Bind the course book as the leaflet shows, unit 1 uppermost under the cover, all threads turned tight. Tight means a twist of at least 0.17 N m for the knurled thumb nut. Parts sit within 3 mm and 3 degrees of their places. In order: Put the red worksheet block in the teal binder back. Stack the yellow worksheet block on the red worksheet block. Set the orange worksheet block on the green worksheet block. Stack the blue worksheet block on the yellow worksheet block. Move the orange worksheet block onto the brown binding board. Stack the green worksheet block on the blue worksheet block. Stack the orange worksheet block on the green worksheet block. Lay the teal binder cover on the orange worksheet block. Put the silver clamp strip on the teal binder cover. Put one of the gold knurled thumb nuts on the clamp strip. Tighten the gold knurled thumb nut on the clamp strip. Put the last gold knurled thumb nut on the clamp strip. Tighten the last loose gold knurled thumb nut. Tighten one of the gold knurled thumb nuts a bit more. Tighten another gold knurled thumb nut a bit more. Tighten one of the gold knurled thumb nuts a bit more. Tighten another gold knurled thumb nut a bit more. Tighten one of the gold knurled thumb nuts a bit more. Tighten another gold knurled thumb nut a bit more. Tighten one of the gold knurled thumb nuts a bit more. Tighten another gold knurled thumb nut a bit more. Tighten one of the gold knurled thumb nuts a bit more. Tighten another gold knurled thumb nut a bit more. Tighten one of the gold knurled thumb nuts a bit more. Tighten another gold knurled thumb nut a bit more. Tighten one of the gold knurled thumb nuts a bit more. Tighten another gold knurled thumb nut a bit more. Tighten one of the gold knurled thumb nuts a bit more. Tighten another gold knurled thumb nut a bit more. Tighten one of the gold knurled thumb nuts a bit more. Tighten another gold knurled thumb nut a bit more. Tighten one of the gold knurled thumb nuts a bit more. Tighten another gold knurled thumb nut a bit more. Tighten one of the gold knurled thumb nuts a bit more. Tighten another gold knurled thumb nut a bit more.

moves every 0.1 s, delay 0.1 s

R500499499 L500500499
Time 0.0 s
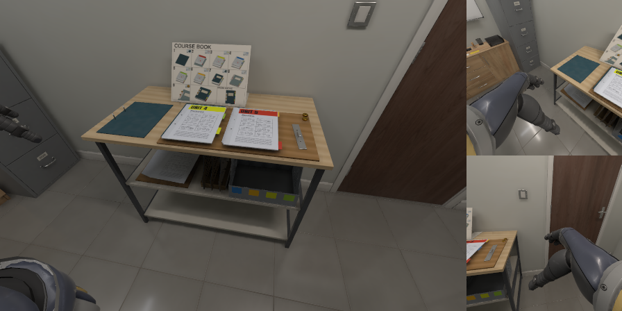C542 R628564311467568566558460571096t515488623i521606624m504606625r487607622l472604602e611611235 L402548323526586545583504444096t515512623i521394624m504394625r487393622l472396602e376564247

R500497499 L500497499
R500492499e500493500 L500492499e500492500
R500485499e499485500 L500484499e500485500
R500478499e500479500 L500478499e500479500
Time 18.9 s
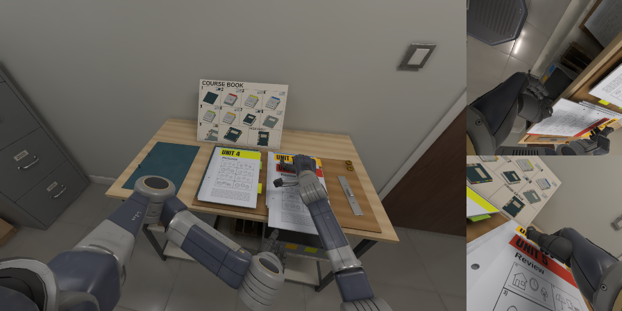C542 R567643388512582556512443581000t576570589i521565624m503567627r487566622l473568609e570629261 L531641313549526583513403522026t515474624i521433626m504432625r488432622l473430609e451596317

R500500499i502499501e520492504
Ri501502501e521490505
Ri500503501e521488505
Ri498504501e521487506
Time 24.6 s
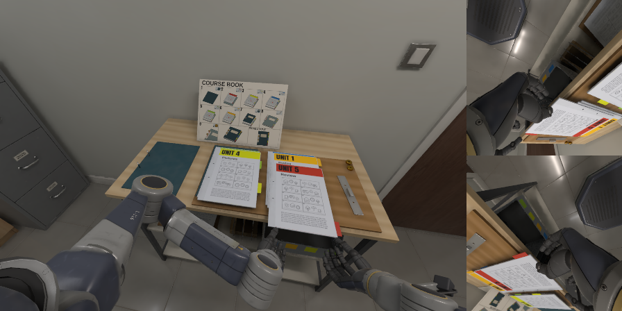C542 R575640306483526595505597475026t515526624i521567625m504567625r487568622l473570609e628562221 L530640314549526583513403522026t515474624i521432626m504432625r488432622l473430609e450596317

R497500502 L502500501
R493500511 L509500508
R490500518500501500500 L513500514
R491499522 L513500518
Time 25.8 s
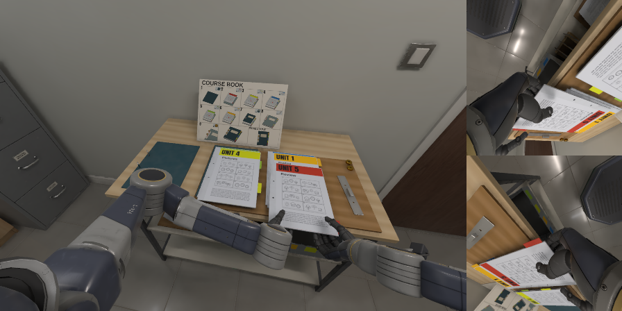C542 R573638321484526595504597474026t515526624i521567625m504568625r487568622l473570609e628559239 L538637328549526583513404523026t515474624i521432626m504432625r488432622l473430609e450592319

hold
hold
Lt501489500r500490500l500490500
Lt504474493
Lt506466485
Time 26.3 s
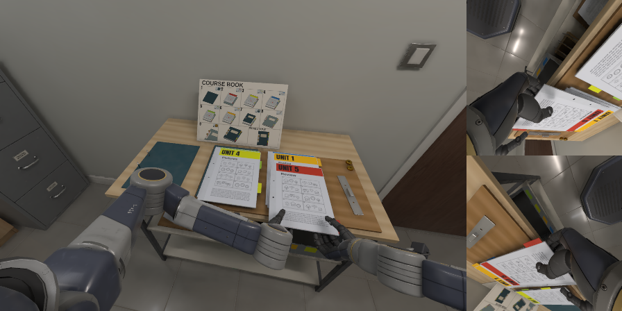C542 R573637321484526595504597474026t515526624i521567625m504568625r487568622l473570609e628558239 L538637328549526583513403522024t515472625i521432626m504432625r488430622l473428610e451591319

Ri501500500 Lt506468482
Lt506472477
Lt505475474i500503499m500503499
Lt505477473i500509498m500508498
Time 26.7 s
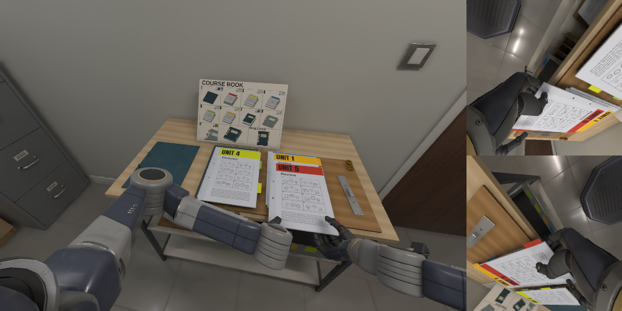C542 R573637321484526595504597474026t515526624i522567625m504568625r487568622l473570609e628558239 L538637328549526583513403522000t522437610i521426626m504427627r488422622l473420609e451591319

R499499500i499500500 Lt505479472i500514497m500513496
Rr501499499 Lt504479472
Rr501498499 Lt504480473
Lt504480474
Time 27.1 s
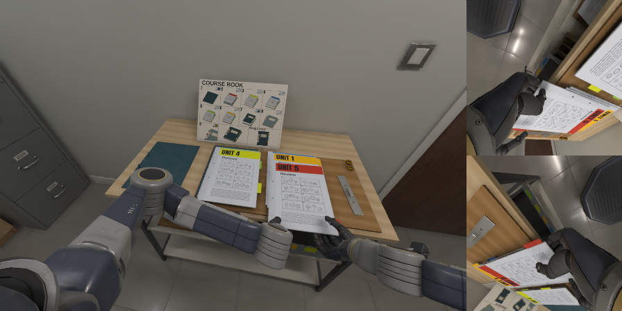C542 R573637321484526595504597474026t515526624i521567625m504568625r487569622l473570609e628558239 L538637328549526583513403522000t522434606i522425626m504426627r488422622l473420609e451591319

hold
Rt501507500r500508500l500509500
Rt503523496r501510500
Rt506533486m500501500r501510500l500508500
Rt506533483m500499500r500505500
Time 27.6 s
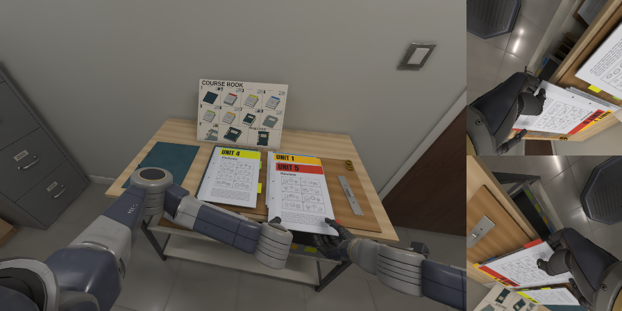C542 R573637321484526595504597474006t518547620i521568625m504569625r489578622l473579609e628558239 L538637328549526583513403522000t522434606i522425626m504426627r488422622l473420609e451591319

Rt507529478i501499500m499498500r499501500
Rt506525475i501497500m499495500r499499500
Rt505523473i501492498m500490498
Rt505521472i500486497m500487496r500499500
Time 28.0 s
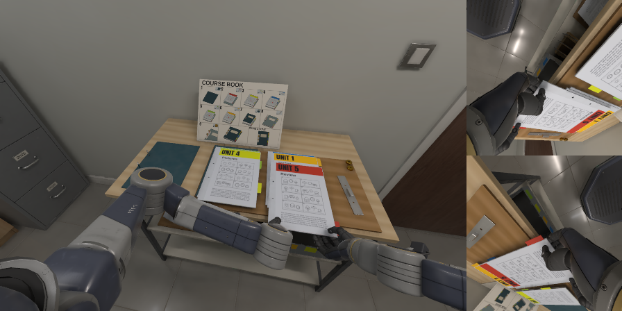C542 R573637321484526595504597474000t522565607i522575627m503574628r488579622l473580609e628558239 L538637328549526583514404523000t522433605i522425626m504425627r488422622l473420609e451591319

Rt505520472
Rt504519474
Rt504519475
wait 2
R499494499 L498494500
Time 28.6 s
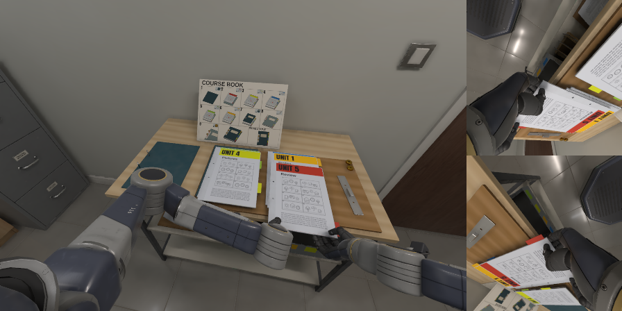C542 R573637321484526595504597474000t522567605i522575626m503575627r488579622l473580609e628558240 L538637328549526583514404523000t522433605i522425626m504425627r487421622l473420609e451591319

R499488499 L498488500
R500480499 L499480500
R500476499500500500500e496472499 L499476500
R499479499e497478497 L498479499
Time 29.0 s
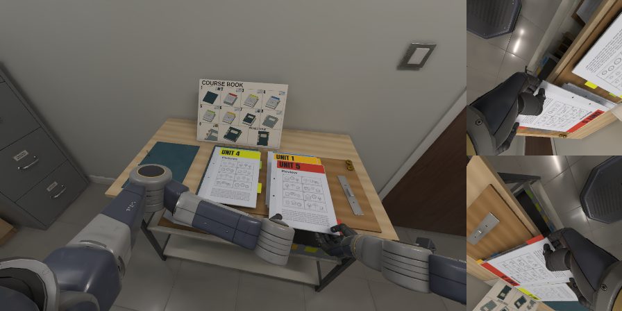C542 R573631321484526595504596474000t522567605i522575626m503575627r488579622l473580609e627552240 L538631328549527583514404523000t522433605i522425626m503425627r487421622l473420609e451589320

R499485499e499488495 L498485499500500499500
Re500496496 L499492500
R500497499 L499496500
hold
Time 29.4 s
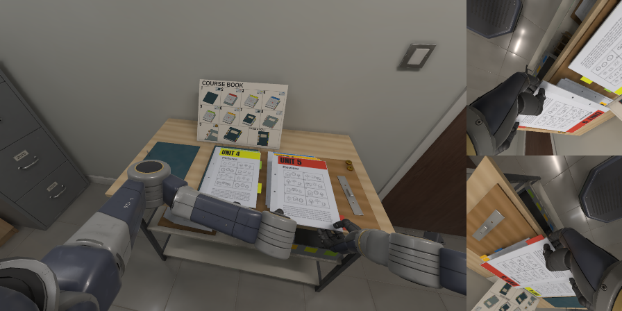C542 R573626321484527595504596474000t522567605i522575626m503575627r488579622l473580609e626546239 L538626328549527583513404523000t522433605i522425626m503425627r487421622l473420609e451587321

hold
hold
B500506500
B500517500
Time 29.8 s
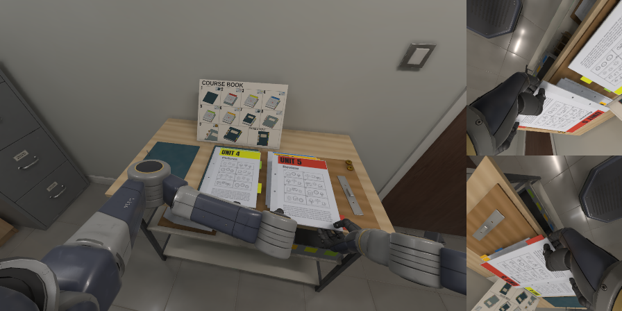C542 R572626321484526595504596474000t522567605i522575626m503575627r488579622l473580609e625546239 L538626328549527583514404523000t522433605i522425626m503425627r487421622l473420609e450587321

B500530500
B500541500
B500551500
B499557500
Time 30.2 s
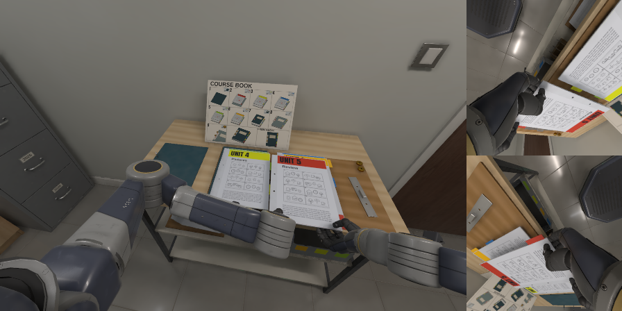C542 R572626321484527595504596474000t522567605i522575626m503575627r488579622l473580609e628546239 L537626328549527583513404523000t522433605i522425626m503425627r487421622l473420609e452587321

B499561499
B500563499
B500563500
B499561500
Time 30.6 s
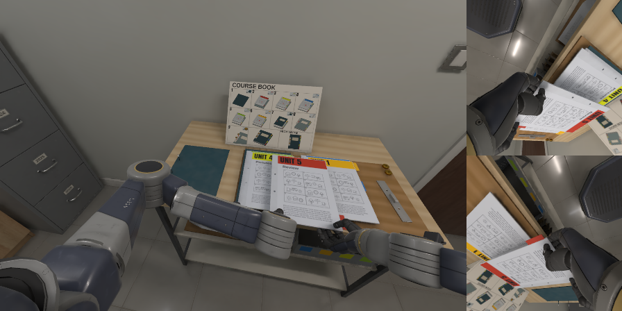C542 R573626321484527595504596474000t522567605i522575626m503575627r488579622l473580609e626546239 L538626328549527583513404523000t522433605i522425626m503425627r487421622l473420609e451587321

B499556500
B500548500
B500538500
L502500499 B500527500
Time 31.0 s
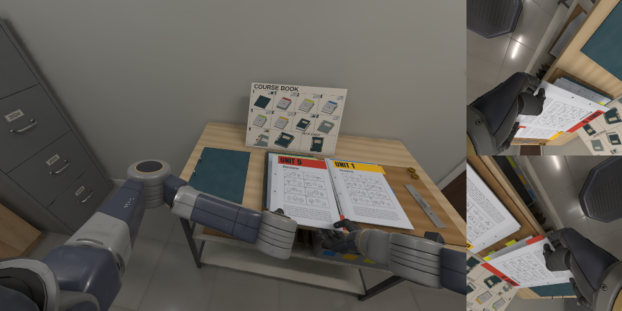C542 R573626321485527595505596474000t522567605i522575626m503575627r488579622l473580609e628546238 L539626328550527583513404523000t522433605i522425626m503425627r487421622l473420609e453587321

B500515500
hold
hold
hold
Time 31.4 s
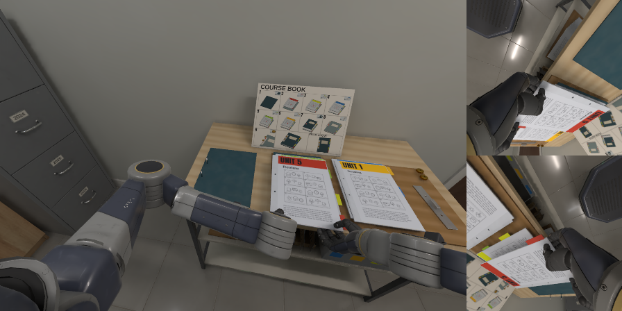C542 R573626321485527595504596474000t522567605i522575626m503575627r488579622l473580609e627546238 L538626328549527583513404523000t522433605i522425626m503425627r487421622l473420609e452587321

hold
hold
R488499504 L488499504500500500500
R478499509500500500500 L478499509
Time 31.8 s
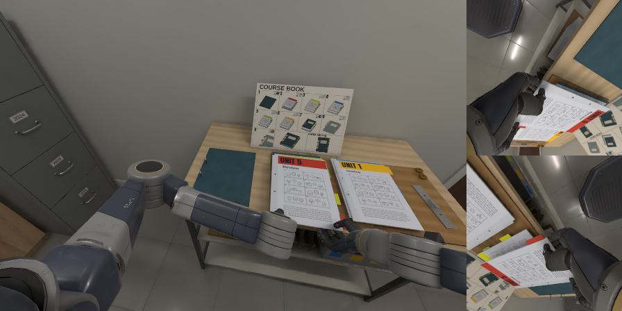C542 R571626322484527595504596474000t522567605i522575626m503575627r488579622l473580609e626547241 L536626329549527583514404524000t522433605i522425626m503425627r487421622l473420609e449587321

R467500515 L467500514
R457500519499500500500 L457500519500500499500
R452499520 L452499521499500499500
R452499520 L452499521
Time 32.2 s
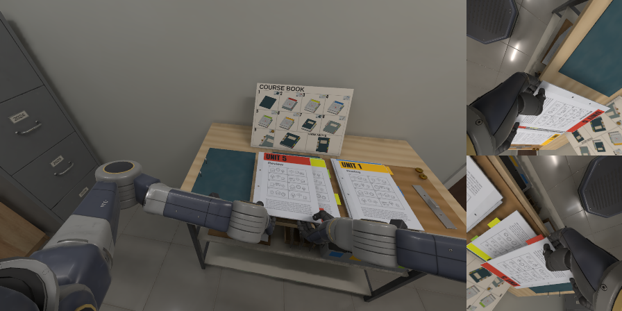C542 R555626330485528595505596472000t522567605i522575626m503575627r488579622l473580609e621554262 L520626336549528582514404525000t522433605i522425626m503425627r487421622l473420609e428585318

R453499520 L453499520
R453499520500499501500 L453499520500499500500
R453499520499499501500 L453500520
R453499520 L453500521
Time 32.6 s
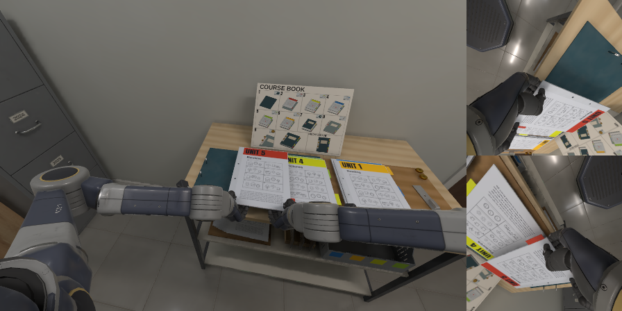C542 R534627340484529594504596471000t522567605i522575626m503575627r488579622l473580609e607559283 L499627346549529582514404525000t522433605i522424626m503425627r487421622l473420609e406580308

R453500520 L453499521499500499500
R454500520500500500500 L454499521
R457500519 L457500520
R462502517 L462503517
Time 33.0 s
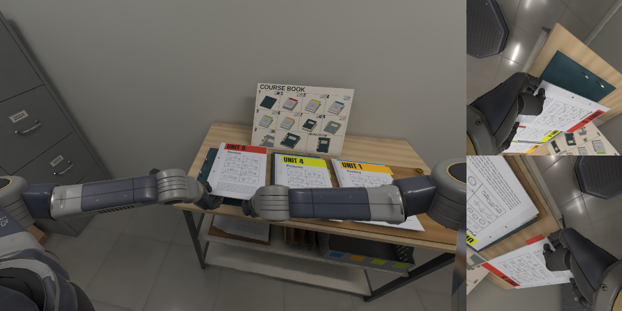C542 R514627349484530594505595470000t522567605i522576626m503575627r488579622l473580609e589563296 L480627355549530582513405527000t522433605i522424626m504425627r488421622l473420609e391573294

R472507513500499501500 L471507513
R481510509 L481509510
R490509506 L489508506
R495507503 L494506503
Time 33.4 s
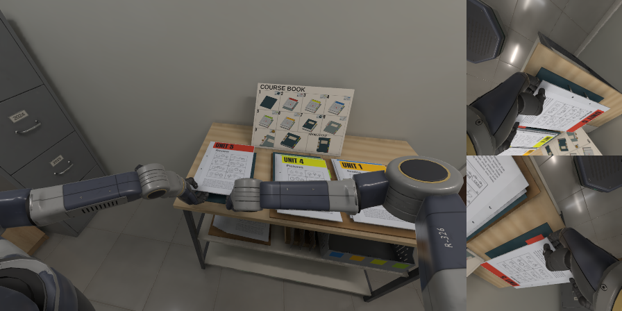C542 R505630354484530594504595470000t522567605i522575626m503575627r488579622l473580609e581566300 L470630360549530582513405527000t522433605i522424626m504425627r488421622l473420609e388572288

R498503500 L498503501
R500500499
hold
hold
hold
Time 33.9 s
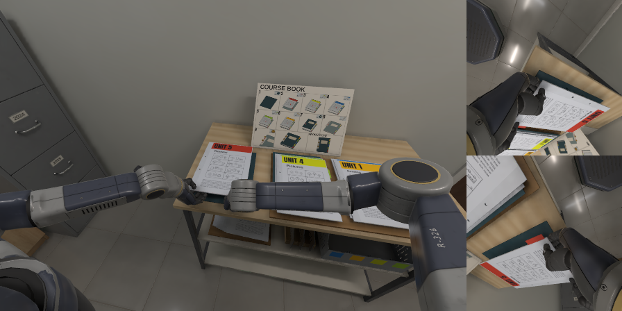C542 R504632355484530594504595470000t522567605i522575626m503575627r488579622l473580609e578568300 L469632361549530582514405527000t522433605i522424626m504425627r488421622l473420609e387572288

hold
hold
R502498498 L502498499
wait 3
R502500499501500501500 L501499498501499500500
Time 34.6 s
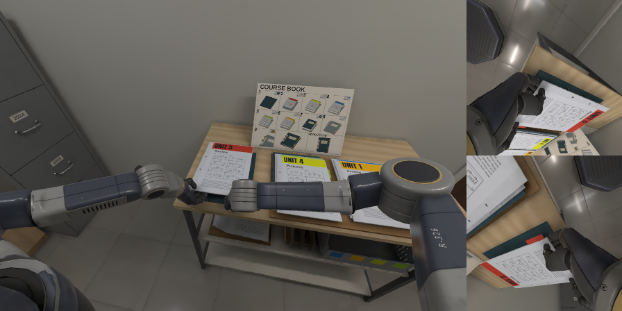C542 R504632354484530594504595470000t522567605i522575626m503575627r488579622l473580609e579568300 L469632361549530582514405527000t522433605i522424626m503425627r488421622l473420609e387572288

R502500499501499502500 L502498498
R502500498 L502498498
hold
hold
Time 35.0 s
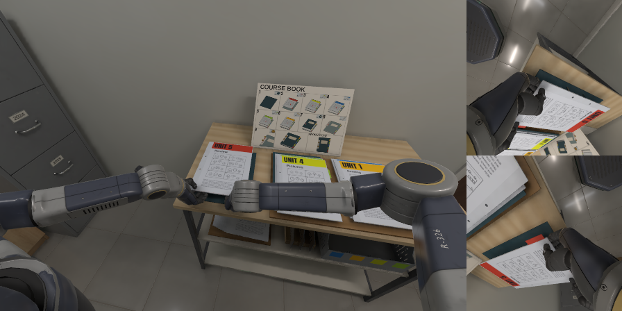C542 R505632354483530594503596471000t522567605i522575626m503575627r488579622l473580609e580568300 L470632360548530582514405527000t522433605i522424626m504425627r488421622l473420609e387573288

hold
R500499499500500500500 L501500499500499499500
R501500499499500500500 L501501499499499499500
R501501499498500500500 L501502499498500500500
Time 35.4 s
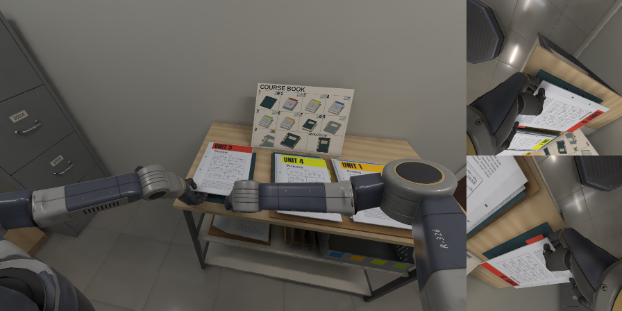C542 R505632354483530594504595470000t522567605i522575626m503575627r488579622l473580609e580568300 L470632360548530583513405527000t522433605i522424626m503425627r487421622l473420609e388573288

R501502499497500501500 L501502500497500500500
R501503500497500501500 L501503500497500500500
R501504500497500501500e500500500 L501503500497500500500
R500504500497500501500e500500500 L501504500497500500500
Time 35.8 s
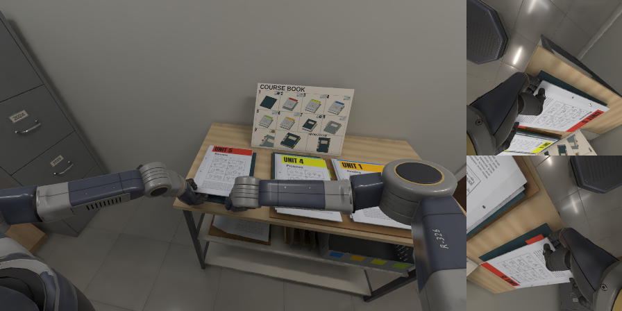C542 R505634355483535592503594465000t522567604i522576626m503575627r488579622l473580609e580568300 L470634361548535580514407533000t522433605i522424626m504425627r488421622l473420609e389571290

R500504500497500501500e500501500 L501503500497500500500
R501503500497500501500 L501503499497500500500
R501502499498500501500 L501503499498500500500
R501501499499500501500
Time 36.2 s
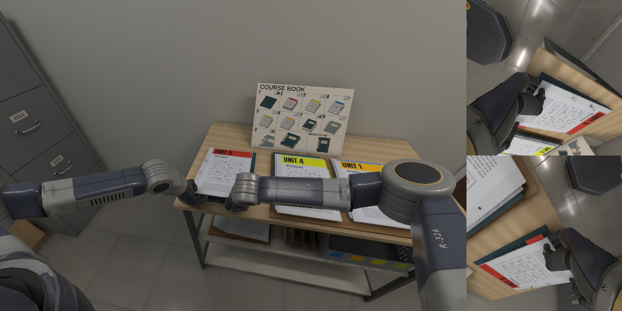C542 R505636355482539590502592461000t522567604i522576626m503575627r488579622l473580609e579568300 L470636361548539579515408536000t522433605i522425626m504425627r488421622l473420609e389571292

hold
hold
hold
R500499499499500500500
hold
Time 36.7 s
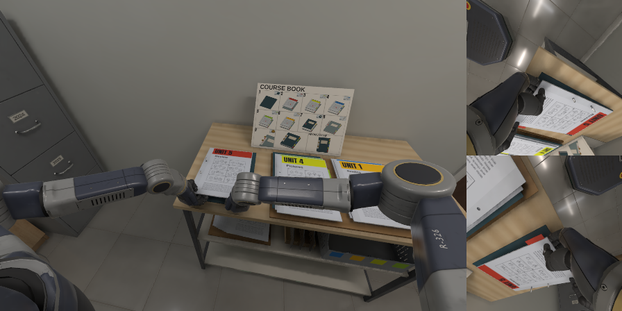C542 R505636355482539590502592460000t522567604i522575626m503575627r488579622l473580609e580569300 L470636361548539579515408537000t522433605i522425626m504425627r488421622l473420609e390571292

L500500499
hold
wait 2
R501500499t502511489i500492499m500493498 L501500499499500501500t502489488i500508499m500508498
Rt500500501i500499500m500499500 Lt501500500i500501500m500501500
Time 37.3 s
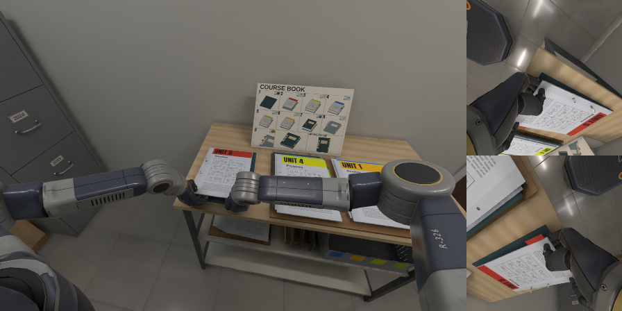C542 R505636355482540590502592460000t522567604i522576626m503575627r488579622l473580609e579569300 L470636361547540578516408537000t522433605i522424626m504425627r488421622l473420609e390571292

Rt500499500i500501500m500501500r500502500l500502500 Lt500501500i500499500m500498500r500498500l500498500
Rt500497501i500502500m500503500r500503500l500503500 Lt500502501i500497500m500497500r500497500l500497500
Rt500497501i500503500m500504500r500505500l500504500 Lt500503501i500496500m500496500r500495500l500495500
Rt497480510i500507500m500506499r500508500l500508500 Lt497519510i500493500m500494500r500492500l500492500
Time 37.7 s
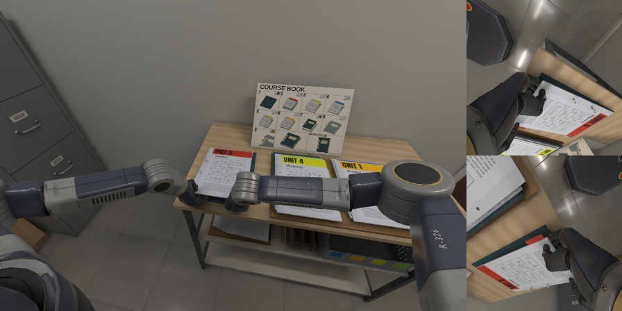C542 R505636355482540590502592460000t522565605i522579626m503578627r488581622l472582609e579569300 L470636361547540578516409538000t522435605i522422626m503422627r487419622l472418609e390571292

Rt495466515i499509499m501504498r500507500l501505500 Lt495539517i500492500m500495499r500493500l501495500
Rt495466514m501499498r500503500l500502500 Lt495538515i499497499m500499498r500498500l500498500
Rt496473509i498503499m501497499r500498500l500498500 Lt496528508i499501499r500503500l500502500
Rt498483505i499498500r500495500l500496500 Lt498514503i500504500m501500499r500505500l500504500
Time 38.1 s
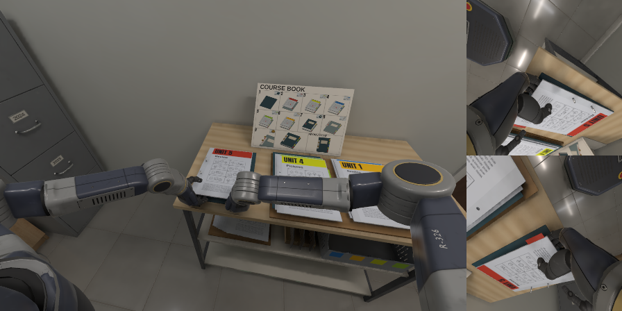C542 R505636355482540590502591460041t516528622i521588625m504580625r488587622l473588609e580569300 L470636361547540578516409538042t516475623i521416625m504420625r487414622l473412610e390571293

Rt499489502i500494500m501497499r500494500l499498500 Lt499508501i500505500r500506500l500505500
Ri501492500m501497499r500493500l499497500 L500499498i500505500r500506500l499503500
R500499497t500497500i500492500l500497500 Li500504500l499503500
R500499496m500497500l500497500 L500500497t500502500l500503500
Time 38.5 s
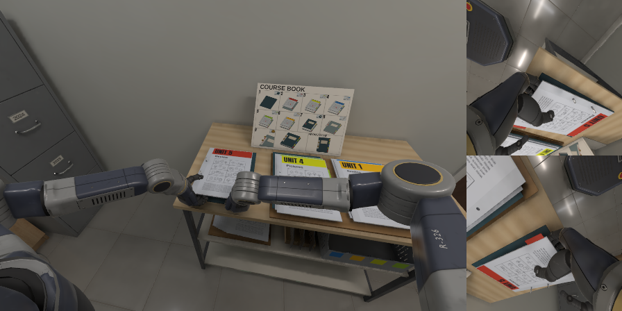C542 R505636355482540590502591460047t515517624i521580625m505578625r488580622l472583609e580569300 L470636361547540578516409538047t515483624i521421625m504421625r488421622l472417610e390571292

R500501492i500498500l501497500 L500501493
R499502488t500499500 L499503488
R498503485m499499500 L498504486m500497501
R498503486 L499504487m499495501
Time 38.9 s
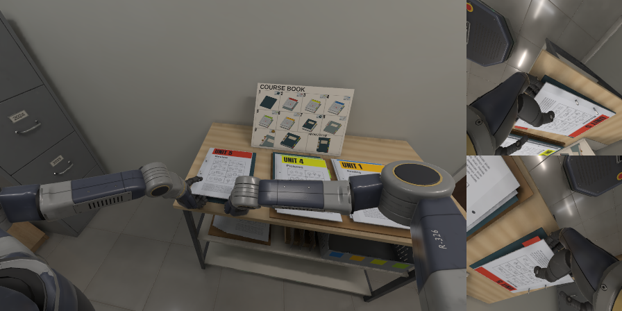C542 R504637352482540590502592460046t515516624i521578625m504577625r488579622l473580609e580569300 L469637358547540578516409537046t515484624i521422625m505423624r488421622l472420610e389571291

R499502489 L499502490m499497501
R499501490 L499502490
R499501487m500501500 L498502486
R497501481 L497502480m500494501
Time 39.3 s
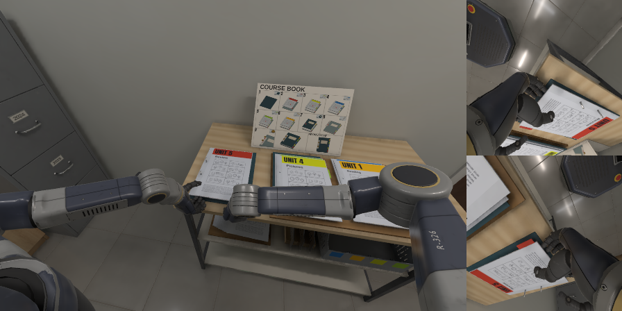C542 R503638346482540590502592460046t515516624i521578625m504576625r488579622l473580609e580570300 L468638353547540578516409537046t515484624i521422626m504425625r488421622l472420610e387572287

R496500476 L496501475m500492501
R496500473m500503500e497500501 L496501473m500491501
R497500479e498500501 L497500479m500496500
R499499490e498498501 L499499490m500504500
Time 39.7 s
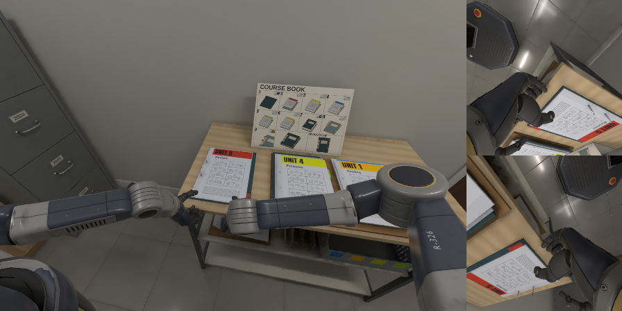C542 R501638336482540590502592460047t515516624i521578625m504578625r488579622l473580609e579571300 L466639343547540578516409537049t515484624i521422625m504417626r488421622l472420610e384573281

Re500500500 L501499497
hold
R501500499
B500497500
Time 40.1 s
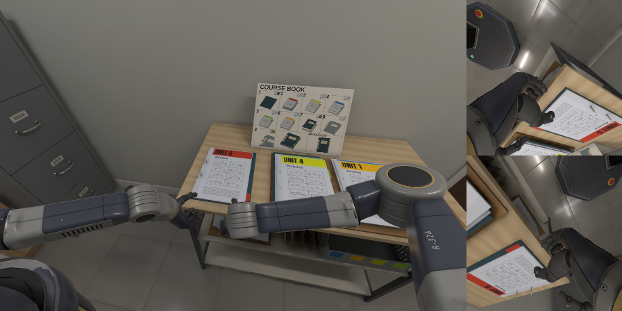C542 R501639336482540590502591460047t515516624i521578625m504578625r488579622l473580609e579571300 L466639342547540578516409538047t515484624i521422625m504422626r488421622l472420610e383573280

B500490500
B499485500
B499489500
hold
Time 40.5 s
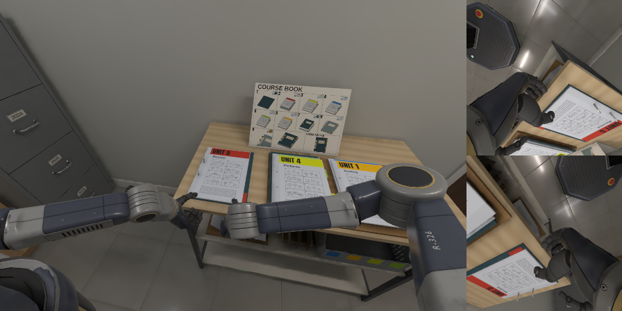C542 R501639336482540590502591460047t515516624i521578625m504578625r488579622l473580609e578571300 L466639342547540578516409537047t515484624i521422625m504422626r488421622l472420610e382573281

hold
hold
hold
hold
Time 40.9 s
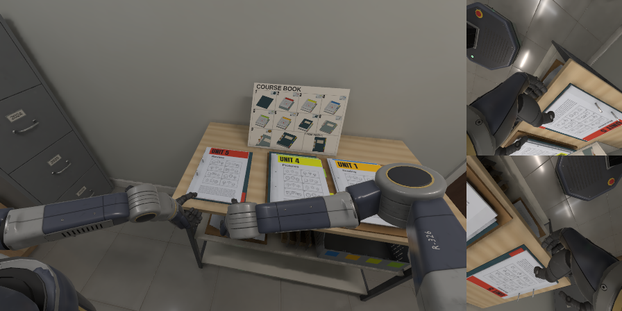C542 R502639336482540590502591460047t515516624i521578625m504578625r488579622l473580609e579571300 L467639342547540578516409538047t515484624i521422625m504422626r488421622l472420610e384573280

hold
hold
hold
hold
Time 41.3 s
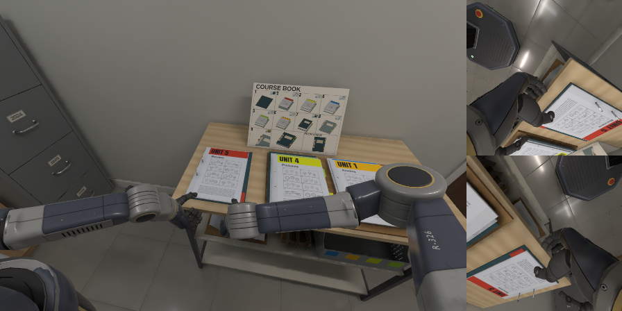C542 R501639336482540590502591460047t515516624i521578625m504578625r488579622l473580609e578571300 L466639342547540578516409537047t515484624i521422625m504422626r488421622l472420610e383573281

Rt503501500i500497500m500497500r500497500l500498500
Rt515515501i500491501m500491501r500490500l499489500
Rt515520499i500491500m500491500l499489500
Rt513531490i500493500m500493500r500490500l500491500
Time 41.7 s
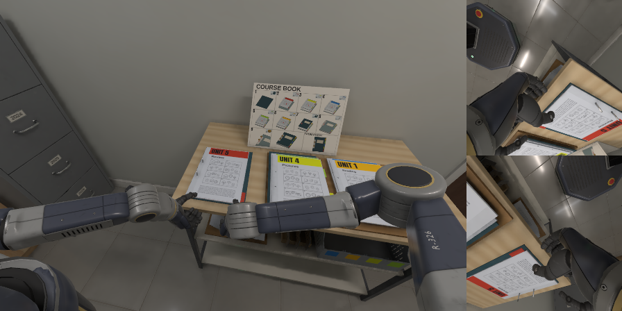C542 R501639336482540590502591460028t527528625i521571626m504571626r488571622l472571610e579571300 L466639342547540578516409538047t515484624i521422625m504422626r488421622l472420610e383573280

Rt509532486r500495500
Rt507528486
Rt504521489i500499500
Rt503512493
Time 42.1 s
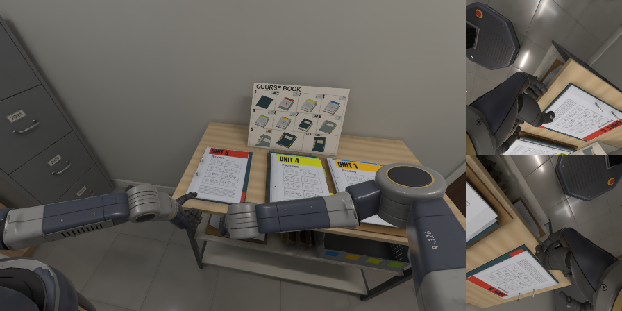C542 R501639336482540590502591460000t537560611i521568625m504568625r488566622l472567610e579571300 L466639342547540578516409538047t515484624i521422625m504422626r488421622l472420610e383573280

hold
Rt502502498
hold
Rt501501499
R501498500500501501500t502500500 Lt500496501i500504500m500505500r500505500l500503500
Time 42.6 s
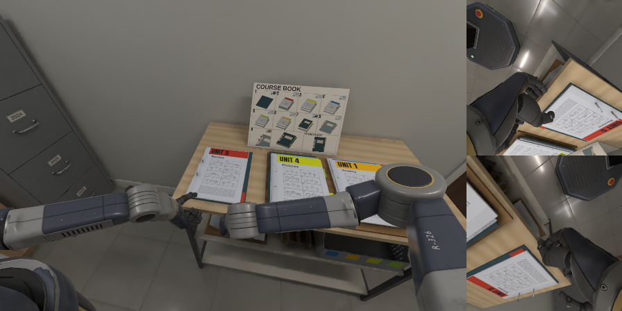C542 R501639336482540590502591460000t540569605i521567625m504568625r488566622l472567610e579571300 L466639342547540578516409538047t515484624i521422625m504422626r488421622l472420610e383573280

R503494504500505505500t502500500 L504499498t500493501i500508500m500508500r500508500l500507500
R505488510501510511500 L508499496t500491499i500505499m500503499
R508481517502517518500t502500499 L513500493501500500500t500498500i500503500m500504500r500503500l500501500
R511475523502522523500 L516500491502500500500t500496500i500504500m500505500r500504500l500504500
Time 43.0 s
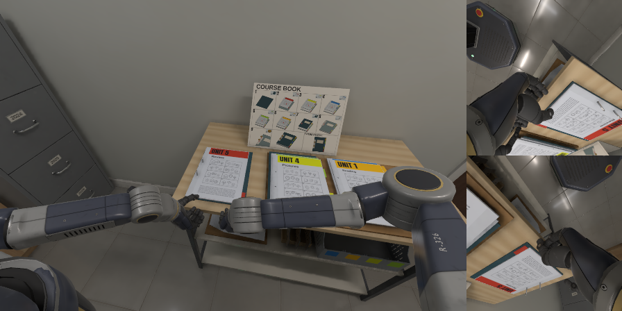C542 R503634340490537592481591462000t542569605i521567625m504568625r488566622l472567610e584573298 L469639341547540578516408537033t515476624i521429625m504427625r488429622l472426610e385575282

R513474526502523526500 L521500490m500505500
R515477527502524526500t502500499 L524500488502500500500t500495499m500502499
R517479528502524526500 L525500488t501483495i499509498m500505498
R518480528502524526500 L525500487502500499500t500495499i500502500m500502500
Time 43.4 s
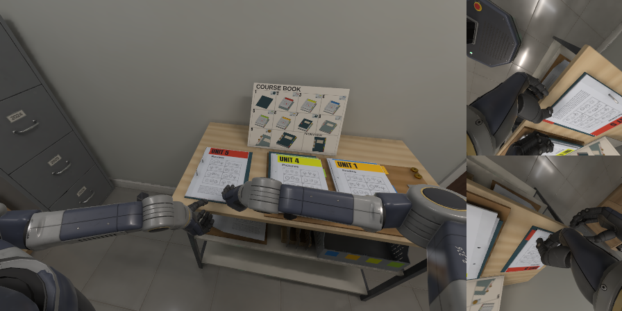C542 R509624351508535593442578476000t544569604i521567625m504568625r488566622l472567610e591578293 L478639337548538579516408535025t515473624i521433625m504432625r488432622l472429610e388580286

R521482528502524525500t502500500 L526501487t501492498i500505499m500503500
R522484527502524525500t502500500e508520487 L525501487502500500500t499509503i500496501m500498501
R524486527502524525500 L525500488502500500500
R526489527502524525500t502500499 L526500488502500500500i500496501e524521515
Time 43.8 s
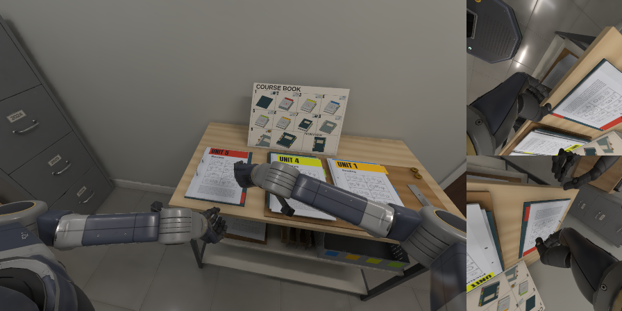C542 R519617364528540588413549505000t546569603i521567625m504568625r488566622l472567610e595587287 L488639332548536580515407532018t515468623i521436625m504434625r488432622l472429610e395588293

R528492527503523526500 L525500488
R529494526503523526500 L525501487502500499500
R530496525502523526500t502501499 L525501487
R530499524502523526500 L525501487502500500500
